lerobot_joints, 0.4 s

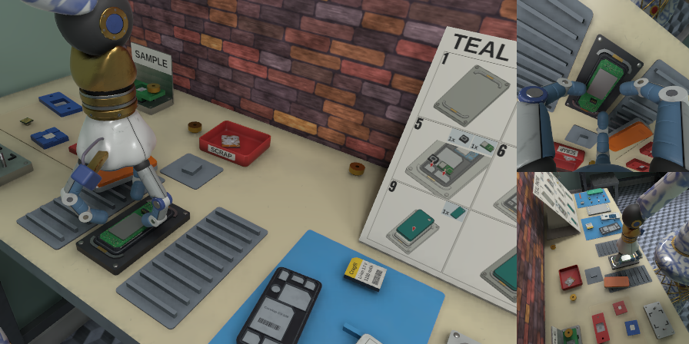R joints -41 15 -42 126 10 43 -98, 411 4 29, 0 -6 -100, 0 100 -6, 54, tips 0 -35 136, 30 17 136, -30 18 136. Torso joints 414. Base. Camera 127 -359 407, 71 42 -57, 55 -83 7
{"j1.pos": -40.8, "j2.pos": 15.5, "j3.pos": -42.1, "j4.pos": 125.7, "j5.pos": 10.4, "j6.pos": 43.0, "j7.pos": -98.2, "grip.pos": 38, "thumb_x.pos": 0.0, "thumb_y.pos": -34.6, "thumb_z.pos": 136.2, "index_x.pos": 30.2, "index_y.pos": 17.3, "index_z.pos": 136.0, "middle_x.pos": -30.2, "middle_y.pos": 17.6, "middle_z.pos": 136.1, "t1.pos": 413.7, "forward.pos": 0.0, "left.pos": 0.0, "turn_left.pos": 0.0}

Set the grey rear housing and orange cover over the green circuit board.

{"j1.pos": -41.9, "j2.pos": 13.4, "j3.pos": -42.9, "j4.pos": 124.7, "j5.pos": 8.2, "j6.pos": 45.6, "j7.pos": -96.2, "grip.pos": 38, "thumb_x.pos": 0.0, "thumb_y.pos": -34.8, "thumb_z.pos": 136.2, "index_x.pos": 30.5, "index_y.pos": 17.2, "index_z.pos": 136.1, "middle_x.pos": -29.8, "middle_y.pos": 17.2, "middle_z.pos": 136.1, "t1.pos": 413.7, "forward.pos": -0.1, "left.pos": 0.1, "turn_left.pos": 0.0}
